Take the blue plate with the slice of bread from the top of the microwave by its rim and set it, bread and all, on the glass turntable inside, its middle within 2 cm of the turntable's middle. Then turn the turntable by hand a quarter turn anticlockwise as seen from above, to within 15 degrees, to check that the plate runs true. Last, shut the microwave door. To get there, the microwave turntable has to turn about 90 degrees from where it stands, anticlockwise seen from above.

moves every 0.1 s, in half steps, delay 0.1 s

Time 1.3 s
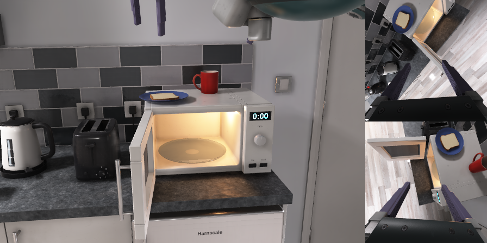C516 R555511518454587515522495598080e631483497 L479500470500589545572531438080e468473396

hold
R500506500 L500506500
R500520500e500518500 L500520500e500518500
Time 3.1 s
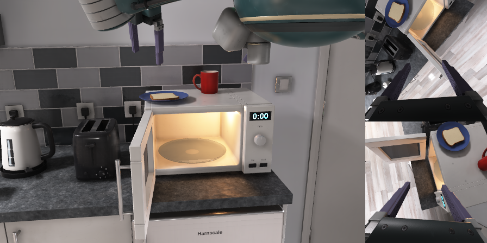C516 R551527521446583511527505596072e631500495 L475521468497589545575531442080e468491389

R472530526481516528495 L437528430500472500500
R475530526481516528500 L437514420500470500500
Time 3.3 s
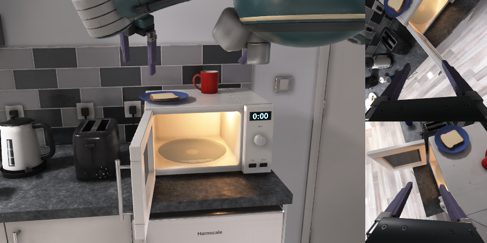C516 R548530523438578508531515594065e630504492 L468525461493589545580531449080e469492381

R476530527481516528495 L440508414500468500500
R478532526481514528500 L445500410499468502500
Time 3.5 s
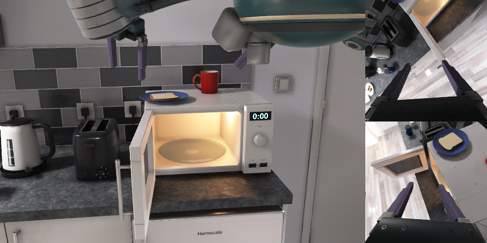C516 R546533526431572506534526590060e629508490 L462526453488589544585531459080e470491371

R478530523482512530495 L451496410499468502500
R478530523482512530500 L458498405498468499500
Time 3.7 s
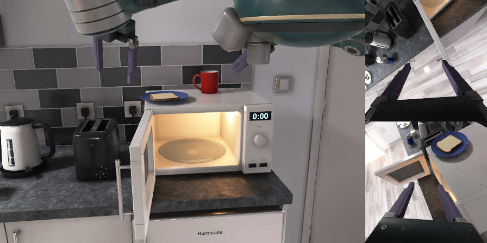C516 R543536529424565504535536587055e627512488 L456526443483589542590532469080e471488362

R477528520482510530495 L466506405498468499500
R480528517480508530500 L475514407500470500500
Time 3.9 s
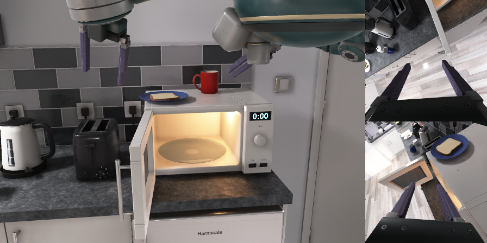C516 R541539531417556503534545582050e624515486 L452526433479589540593531480080e475483353

R480528514480508530495 L482518413500472500500
R480526511478508529500 L489516433500478500500
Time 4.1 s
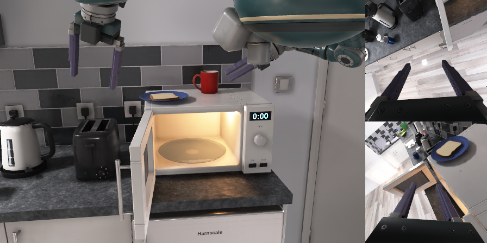C516 R539542533411546501530555577045e620519485 L450528423474589537594532490080e480477345

R478526510478508529494 L492514454498484499500
R477526509476510527500 L497508476
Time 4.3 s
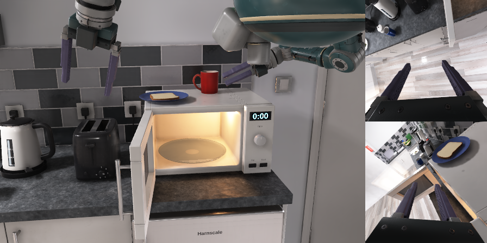C516 R536545534407537501526565572040e616522484 L449530417471589535595532497080e482472342

R472526508476512524495 L499502492
R472526508476516522500
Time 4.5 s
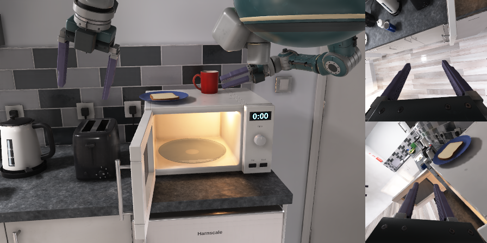C516 R534548535404527501522573565034e611524483 L448530415471589534595531499080e483471342

R471524506476520519495
R469522508475524513500
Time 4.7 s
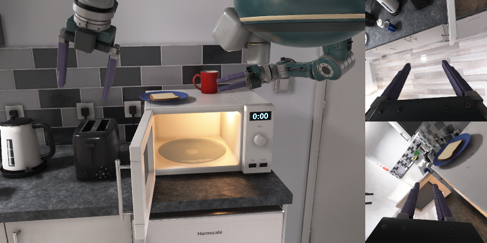C516 R531551536402520505519580557029e607526481 L448530415471589534595531499080e483471342

R469520508477526509496
R469518508478530507500
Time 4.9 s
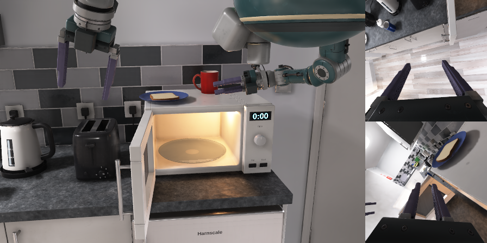C516 R527553536402516512520586547024e604528478 L448530415471589534595531499080e483472342

R470514511480532504500
R471510512480532501500
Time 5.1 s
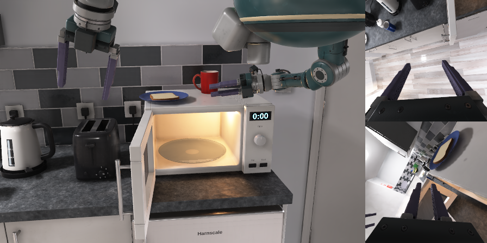C516 R524555537404515522523590538024e602530474 L448530415471589534595531499080e483472342

R471508512480532501497
R473506513480534501500
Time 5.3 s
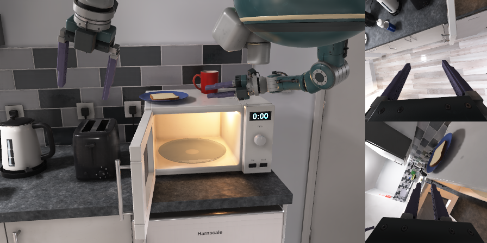C516 R521556539407517531526592529021e601531471 L448530415471589534595531499080e483472342

R475502513483530501500
R485498508490520502500e505500497
